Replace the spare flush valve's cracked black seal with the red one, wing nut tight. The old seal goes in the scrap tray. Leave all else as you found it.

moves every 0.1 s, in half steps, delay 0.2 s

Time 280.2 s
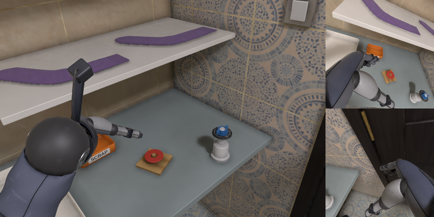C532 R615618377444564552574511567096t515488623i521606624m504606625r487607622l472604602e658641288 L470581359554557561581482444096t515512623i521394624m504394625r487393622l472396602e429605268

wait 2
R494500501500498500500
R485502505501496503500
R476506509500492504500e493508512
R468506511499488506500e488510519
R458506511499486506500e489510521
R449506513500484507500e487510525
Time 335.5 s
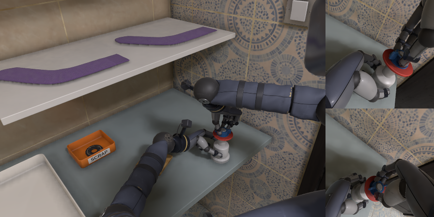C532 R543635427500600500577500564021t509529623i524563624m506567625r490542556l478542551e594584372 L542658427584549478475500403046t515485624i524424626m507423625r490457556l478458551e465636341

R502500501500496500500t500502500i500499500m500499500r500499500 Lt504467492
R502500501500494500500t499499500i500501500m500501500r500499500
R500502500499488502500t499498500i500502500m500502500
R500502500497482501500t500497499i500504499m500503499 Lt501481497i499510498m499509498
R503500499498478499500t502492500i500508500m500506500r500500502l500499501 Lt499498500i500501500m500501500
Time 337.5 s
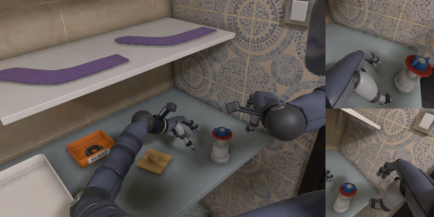C532 R556607403492585551531453583058t515510624i524583626m506584625r490540566l479539560e629554364 L518649434565574484476500403080t515501625i523406626m507406625r490459565l478460559e451624345

hold
Ll501500500
hold
hold
hold
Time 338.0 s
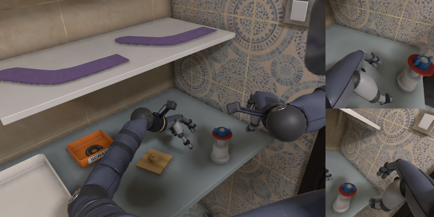C532 R557607403491585551531453583058t515510624i524583626m506584625r490540566l479539560e629554364 L518649434565574484476500403080t515501625i523406626m507406625r490459566l479461559e451623345

hold
hold
hold
hold
hold
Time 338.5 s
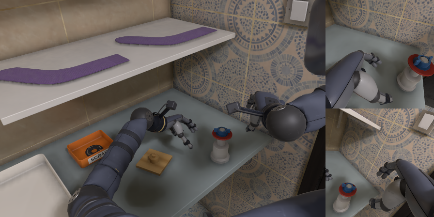C532 R557607403491585551531453583058t515510624i524583626m506584625r490540566l479539560e629554364 L518649434565574484476500403080t515501625i523406626m507406625r490459566l479461559e451623345

done
